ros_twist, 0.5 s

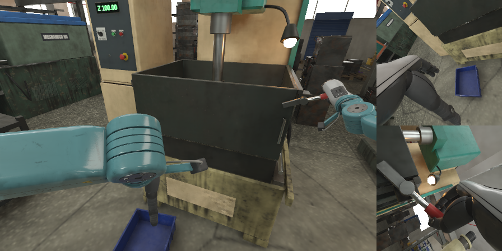R 605 -776 1098, 51 -77 -38, 62 1 79, 15, tips 15 29 124, 21 59 125, 5 58 124. L 487 -60 985, 0 0 -100, -100 0 0, 96, tips 15 12 123, 21 -106 124, 4 -106 125. Head -22 27. Camera 190 -35 1304, 83 -33 -45, -37 -93 0

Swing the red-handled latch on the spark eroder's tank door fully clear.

right_twist: {linear: {x: 0.029, y: 0.031, z: 0.046}, angular: {x: -0.52, y: 0.51, z: 0.00}}
right_gripper: {position: 0.000}
right_thumb: {thumb_x: -0.002, thumb_y: -0.015, thumb_z: 0.009}
right_index: {index_x: 0.001, index_y: 0.011, index_z: 0.004}
right_middle: {middle_x: -0.001, middle_y: 0.005, middle_z: 0.001}
left_twist: {linear: {x: 0.000, y: 0.000, z: 0.000}, angular: {x: 0.00, y: 0.00, z: 0.00}}
left_gripper: {position: 0.096}
left_thumb: {thumb_x: 0.000, thumb_y: 0.000, thumb_z: 0.000}
left_index: {index_x: 0.000, index_y: 0.000, index_z: 0.000}
left_middle: {middle_x: 0.000, middle_y: 0.000, middle_z: 0.000}
head: {pan: 0.00, tilt: 0.00}
